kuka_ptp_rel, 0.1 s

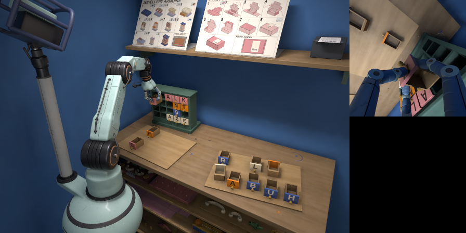R joints -24 37 63 -7 64 26, 609 244 262, 20 0 -98, 98 1 20, 36, tips 0 -10 142, 31 13 145, -31 13 146. Torso joints 307. Base. Camera -456 -703 871, 72 52 -47, 56 -83 -6

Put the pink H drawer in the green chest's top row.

PTP_REL {A1 0.29, A2 1.75, A3 -3.26, A4 0.17, A5 1.46, A6 -0.52}
GRIP(21.0)
